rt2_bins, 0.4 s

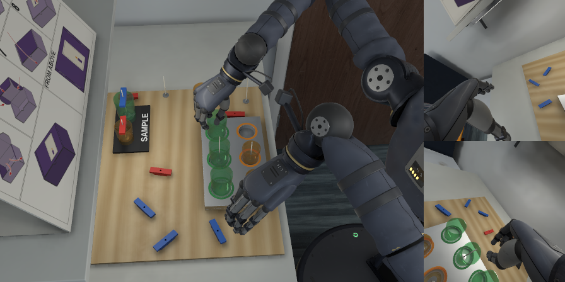R 437 -410 173, 5 0 -100, 100 5 5, 7, tips 15 32 124, 15 62 126, 7 44 74, -10 40 66, -22 39 59. L 504 -83 344, 0 0 -100, -100 0 0, 96, tips 15 12 123, 21 -106 124, 4 -106 125, -13 -107 122, -28 -104 102. Camera 771 259 1140, -26 -52 -81, -89 45 0

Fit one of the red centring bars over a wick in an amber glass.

0 155 60 139 127 131 102 238 128 128 128 128 128 128 128 128 128 128 128 128 128 128 128 128 128 128 128 128 128 0 128 128 128 128 128 128 128 128 128 128 128 128 128 128 128
